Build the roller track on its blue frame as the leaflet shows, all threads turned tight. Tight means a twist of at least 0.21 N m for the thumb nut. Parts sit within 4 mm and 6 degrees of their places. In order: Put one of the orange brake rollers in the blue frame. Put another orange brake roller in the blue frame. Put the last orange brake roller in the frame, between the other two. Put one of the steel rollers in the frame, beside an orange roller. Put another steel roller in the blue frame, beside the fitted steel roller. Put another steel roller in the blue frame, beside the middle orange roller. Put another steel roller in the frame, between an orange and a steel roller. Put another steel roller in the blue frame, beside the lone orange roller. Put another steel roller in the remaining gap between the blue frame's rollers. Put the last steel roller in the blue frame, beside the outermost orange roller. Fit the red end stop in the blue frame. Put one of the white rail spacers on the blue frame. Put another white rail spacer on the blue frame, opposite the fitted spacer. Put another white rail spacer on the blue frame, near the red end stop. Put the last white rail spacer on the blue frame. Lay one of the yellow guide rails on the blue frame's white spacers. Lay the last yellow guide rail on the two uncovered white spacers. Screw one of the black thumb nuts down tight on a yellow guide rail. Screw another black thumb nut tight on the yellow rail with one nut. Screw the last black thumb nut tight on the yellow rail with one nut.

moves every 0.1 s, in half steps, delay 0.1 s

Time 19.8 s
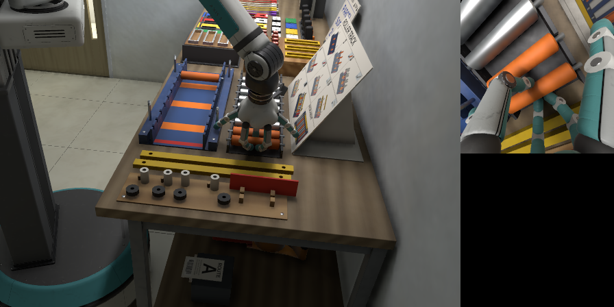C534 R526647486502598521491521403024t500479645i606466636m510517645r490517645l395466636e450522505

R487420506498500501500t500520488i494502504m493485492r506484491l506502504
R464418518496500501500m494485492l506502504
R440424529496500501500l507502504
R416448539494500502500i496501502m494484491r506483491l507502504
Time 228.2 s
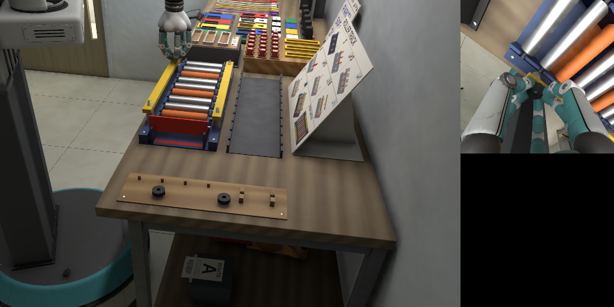C534 R461634590500600499463499407021t500479646i515508641m507515644r492516646l480492647e417483563

R499494503502530499500i478497487m490483488r502467480l533506477
Ri475498485m487482486r509475482l533504477
R501496502500504500500m486482486r511478483l532503477
Rr512479484l532502478
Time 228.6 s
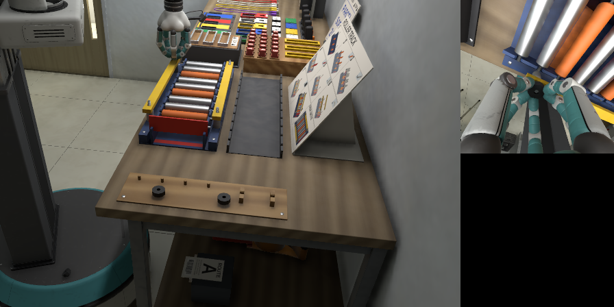C534 R460633590500600499447499415022t500479647i518506642m511514645r485510645l481495646e416483563

hold
R499498498500500500500t500524485i474499484r513480485l532501478
hold
hold
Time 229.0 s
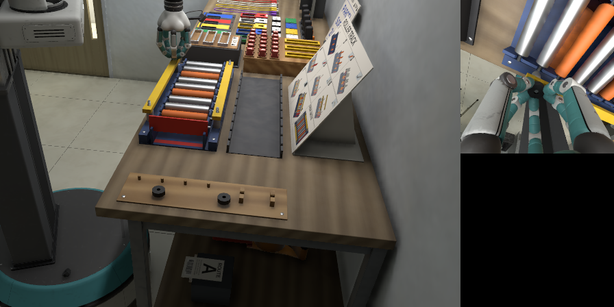C534 R460633590500600498449499414022t500479647i518506642m511514645r485510645l481494646e416483563

Ri473499483r514481486l532500478
R499498498500500500500
Ri473499482r514482486
hold
Ri473498482m485483486r515483486l532500478
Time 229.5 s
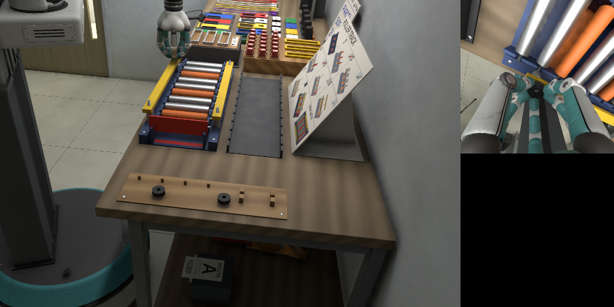C534 R460633590500600498450498413022t500479647i518506642m511514645r486510645l481493646e416483563

Rt500518490i481500488m489487491r511488491l524501486
Rt500505498i495500498m495496498r503496498l507500497
Rt500499500i502500500m498500500r499500500l499500500
Rm498500500
Rt500500499i502499500m499500499r500500499
Rt500500499i502499500m500500499r500500499l500499499
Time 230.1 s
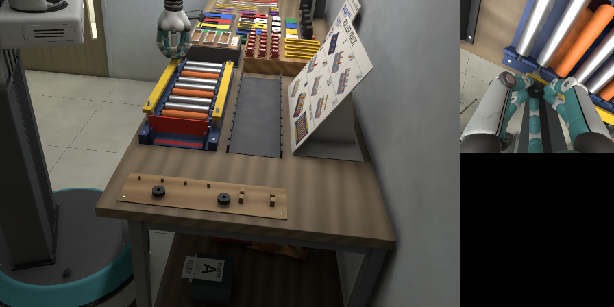C534 R460633590500600498450498414025t500476647i520506642m510516646r485511646l479493647e416483563

Rt500497499i504499500m502502499r498502499l498498499
Rt500494499i507495502m505505499r496509500l494497499
Rt500495500i506490504m507507500r497512501l494498500
Rt500498501i504489504m504505501r499509502
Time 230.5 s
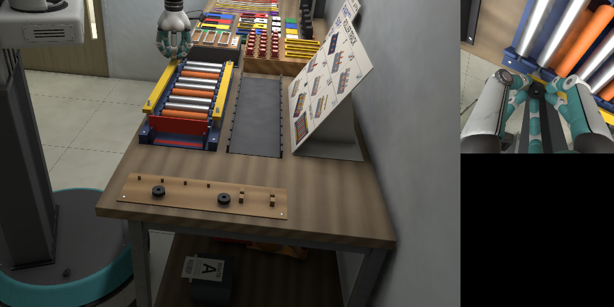C534 R460633590500600498449499414037t500471646i526501644m514520645r482518645l474491646e416483563

R497494497502502499500i502492502r501505501l498500500
R499474498502506499500t500501500i501495501r501501501
R501458491502504499500m501500500
R503464461502490499500
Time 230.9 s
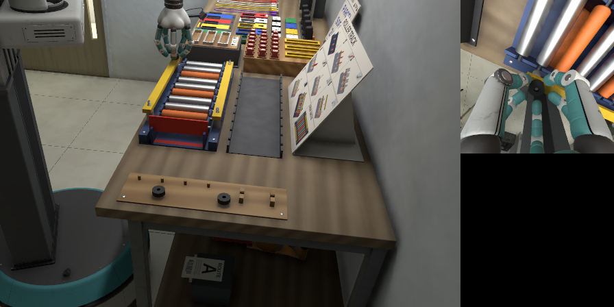C534 R461630590501600499447500415041t500472647i527493646m516523646r483523646l473491646e415482562

R503482428501474502500
R506494404501464502500
R506498393500458500500
R505498387499456498500
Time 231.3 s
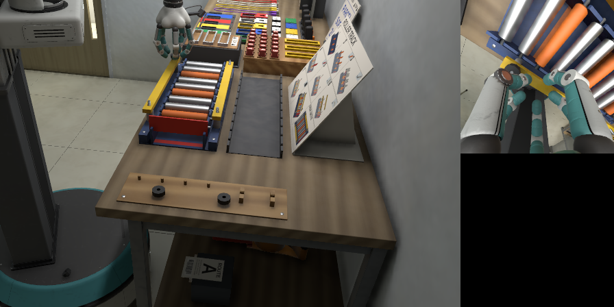C534 R462627572500600500469500405041t500472646i527492646m517523646r483523647l473491646e411478552

R504498386498456501500
R504498386498456501500
R506498385500454500500
R504500386499454498500
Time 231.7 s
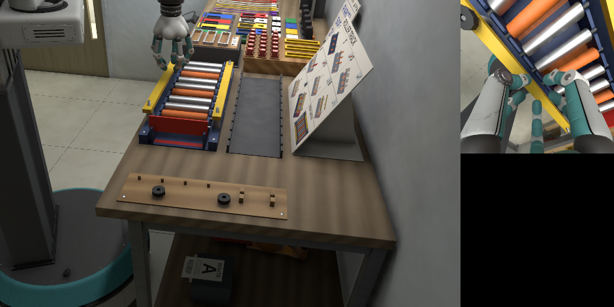C534 R463626548500600501501501400041t500472646i527492646m517523646r483523647l473491646e411477542

R506500385497456499500
R507498387498456501500
R507498387498456501500
R507500387497456499500
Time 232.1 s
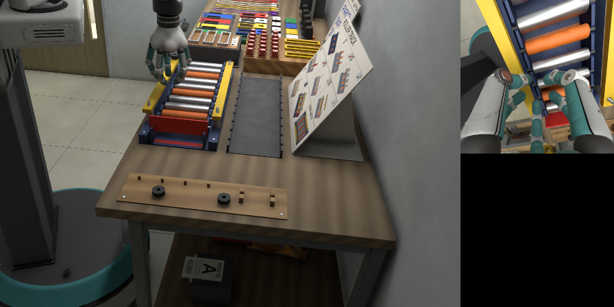C534 R464626527500600501529501404041t500472646i527492646m517523646r483523647l473491646e411477535

R506500385497456499500
R506498385498454501500
R507498387498454501500
R506500387498456501500
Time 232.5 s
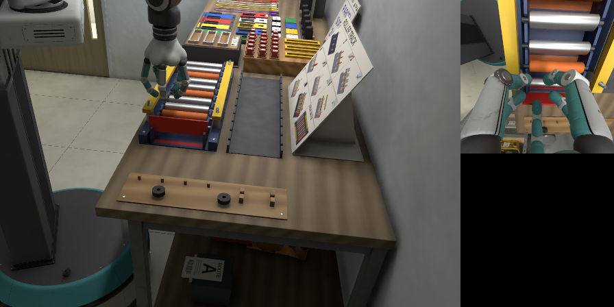C534 R466626499500600501562500421041t500472646i527492646m517523646r483523647l473491646e413479522

R506500387498456501500
R507498387498456501500
R507498387498456501500
R505500387497456499500
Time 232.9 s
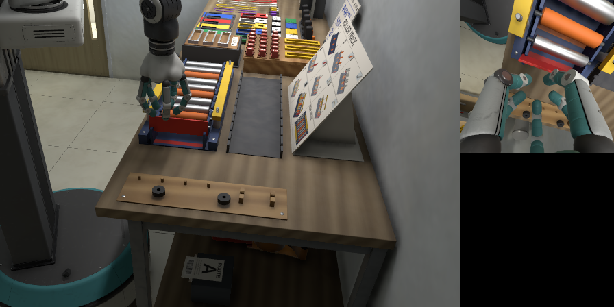C534 R467626475500600501583501445041t500472646i527492646m517523646r483523647l473491646e416484511

R505500387497454499500
R505498389498454501500
R507502389498456501500
R506512391498458501500
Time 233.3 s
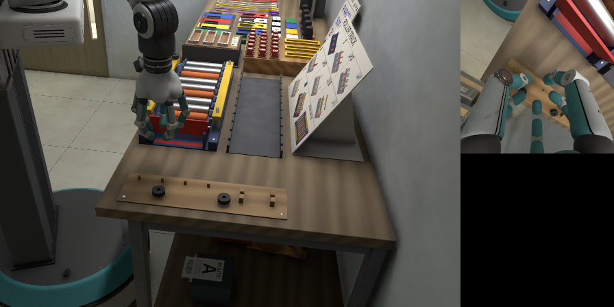C534 R469627454500600500596500471041t500472646i527492646m517523646r483523647l473491646e417488502

R504526400500460500500
R502546426499470498500
R502562451497480499500
R500562479
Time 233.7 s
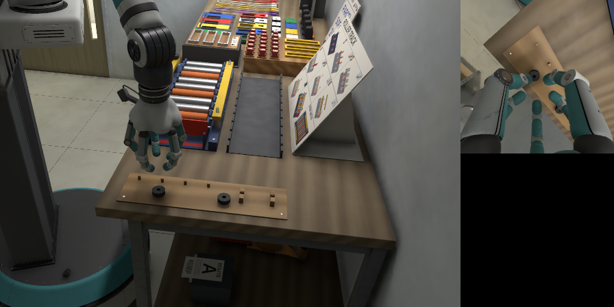C534 R470636434500600501600500498041t500472646i527492646m517523646r483523647l473491646e422502487

R501552496
R499528503
hold
hold
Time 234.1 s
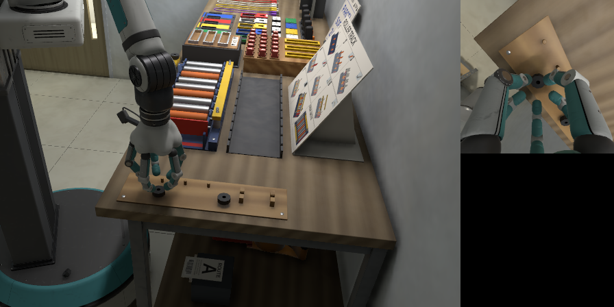C534 R470644433500600500600500499041t500472646i527492646m517523646r483523647l473491646e424506485

hold
hold
R499500503
R499502504
hold
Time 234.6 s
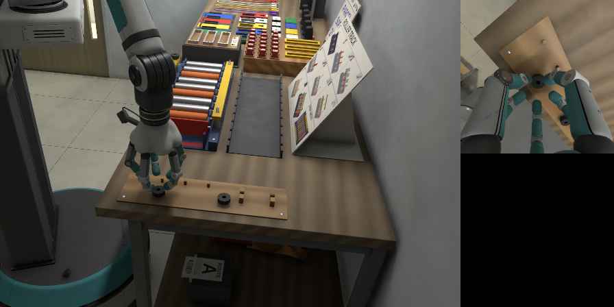C534 R470644433500600500600500499041t500472646i527492646m517523646r483523647l473491646e424506485

hold
hold
R497516503
R497534503500498500500
R499538503
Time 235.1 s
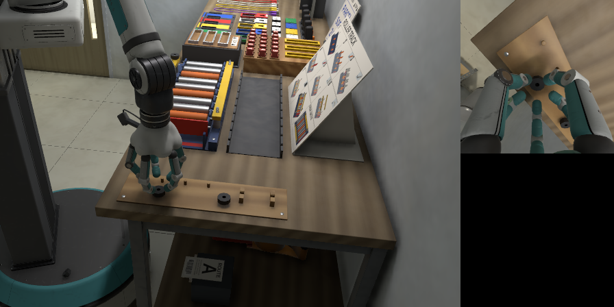C534 R470648434500600500600500499041t500472646i527492646m517523646r483523647l473491646e425508484

R500528500
R498516501
hold
hold
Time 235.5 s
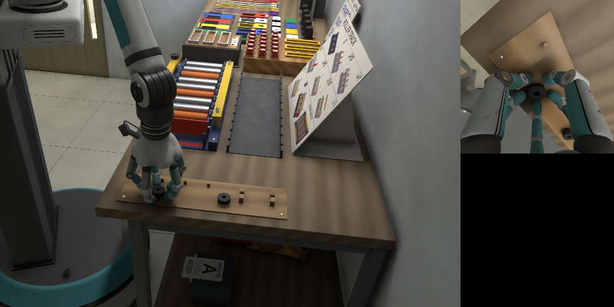C534 R470652434500600500600500500041t500472646i527492646m517523646r483523647l473491646e426511482

hold
Rt500501500i499499500m499500500r502499500l501500500
Rt500505500i496501500m497497500r504496500l504502500
Ri493502500m495494500l507503500
Rt500505500i496501501m496495501r503495500
Rt500505500i496501500r503495500l504501500
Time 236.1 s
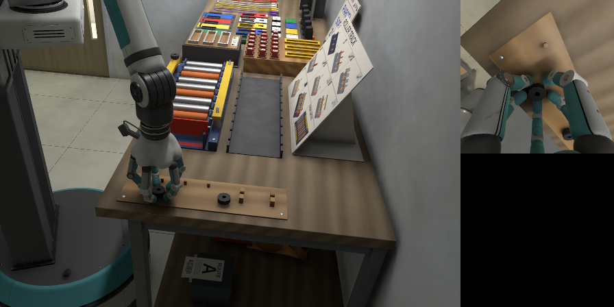C534 R470652434500600500600500500034t500476647i524492646m515521646r486520647l476492646e426511482

Rt500504500i496501500m498496500l504501500
Rt500505498i491503496m495493496r505493496l508502497
Rt500512493i482506490m489484489r511485489l517506490
R499494503t500515491i480507487m486481486r514482486l521507487
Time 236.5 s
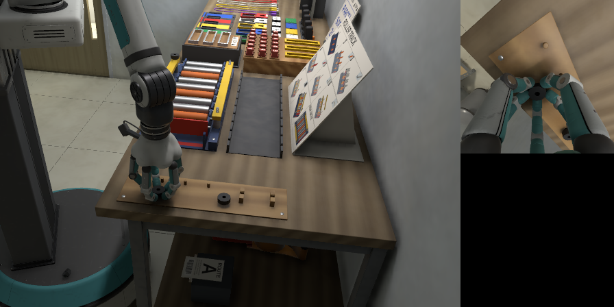C534 R470652434500600500600500500026t500479647i520494646m513517647r488516647l480493647e426511482

R499478503t500509495i488504494m492489493r508490493l512505493
R499456503t500508496i489503494m492490493l511505494
R497436505500496500500m491489493
R495422512500490500500t500509495i488503493m491489492
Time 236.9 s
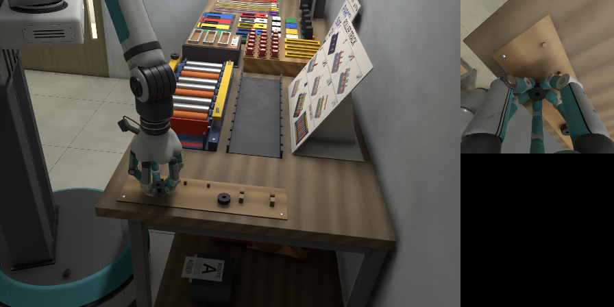C534 R470646434500600500600500500024t500480646i519494646m512516646r489516646l481494645e424506485

R492416528500472500500
R489418545500454500500
R486438561500440500500m491488492r508488492l512505493
R482462571500432500500t500511494i484504492m489486490r510486490l516506491
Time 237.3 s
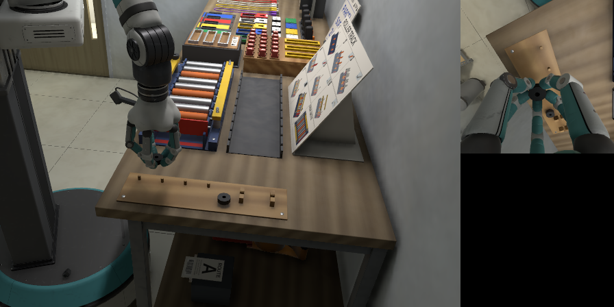C534 R468631439500600500598500519024t500480646i519494645m512516646r489516646l481494645e419496492

R482482571503428501500t500514492i482505489m487483488r512483488l518507488
R482492571503428501500t500515491i479506487m485482486r513482486l521508486
R483498572500428500500l520508487
R483498572500428500500t500515491m485481486r513481486l520509487
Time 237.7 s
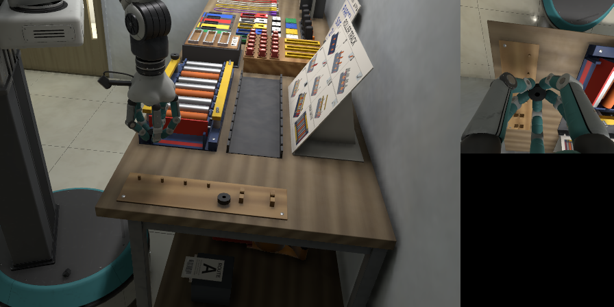C534 R465626454500600500576500565023t500481645i518494645m512516646r489515646l482494645e415488501

R482498571500428500500t500516491i478506486m485480485r514481485l521509486
R482498571500430500500r514480485l522509486
R482500571502430499500
R482500571503428501500
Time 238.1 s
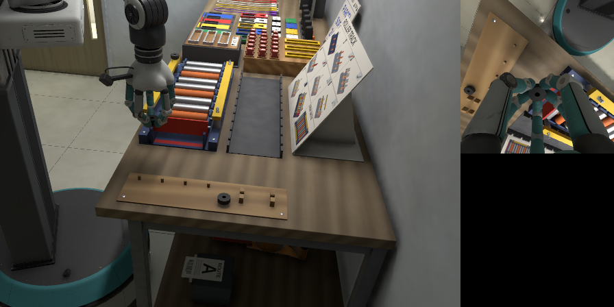C534 R461626471500600500526500597023t500481645i518494645m512516646r489515645l482494645e412482511

R482498571500428500500
R482498571500428500500
R482498571500428500500
R482500571502430499500
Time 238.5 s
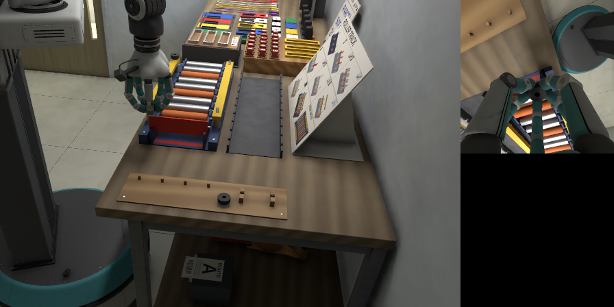C534 R457626486500600500473500596023t500481645i518494645m512516646r489515645l482494645e409479518

R482502571502430499500
R484504568500430500500
R485510559500438500500
R486514548502450499500
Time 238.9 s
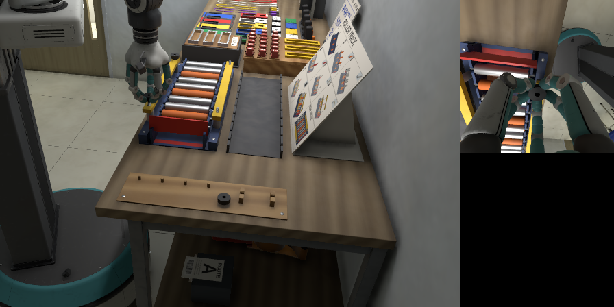C534 R454627501500600499429501570023t500481645i518494645m512516646r489515645l482494645e408477524

R492510528502472499500m484481485l521510486
hold
Rt500511494i485503492m488486490r509486491l514508491
Rm488487490
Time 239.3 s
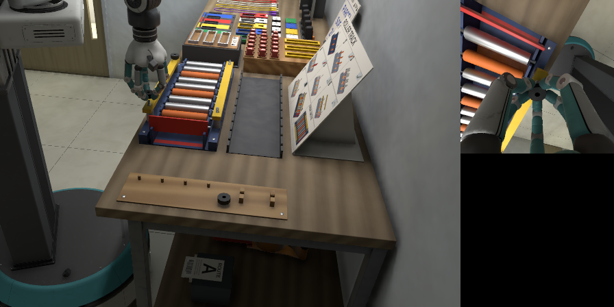C534 R453629506500600500417500556023t500481645i518494645m512516646r489515645l482494645e408477525

hold
Rm488486490
hold
R499500498
hold
R499500498500498500500
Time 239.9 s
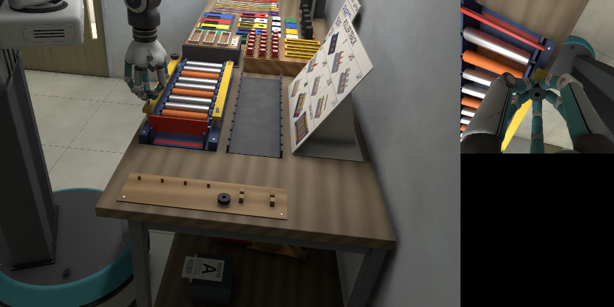C534 R453629506500600500418500557023t500481645i518494645m512517646r489515646l481494645e408477525

hold
hold
R498502501
R498506501
